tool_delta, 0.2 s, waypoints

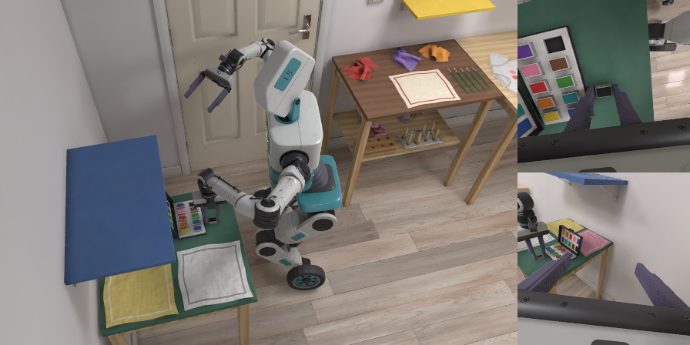R -241 1338 1532, -60 38 -71, -76 0 65, 128. L -173 1597 1112, 0 100 0, 98 0 18, 37. Base. Camera 2419, 1 76 65, 100 -1 0

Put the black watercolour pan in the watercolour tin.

R500500500 L500500502
